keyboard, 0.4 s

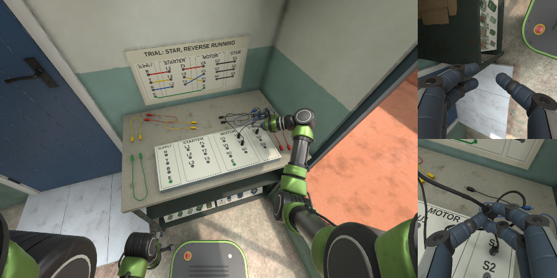R 234 604 592, -41 49 77, 80 -23 56, 0, tips 0 -8 143, 12 14 148, -12 -1 142. L -220 856 83, -7 90 43, 16 44 -88, 22, tips 0 20 145, 12 -19 146, -12 -19 146. Base. Head 0 53. Camera 1551, 0 80 60, 100 0 0

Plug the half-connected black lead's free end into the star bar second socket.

R> d30 f48 s34 k17 e12 j15 thumb 0 0 1 middle 0 0 1
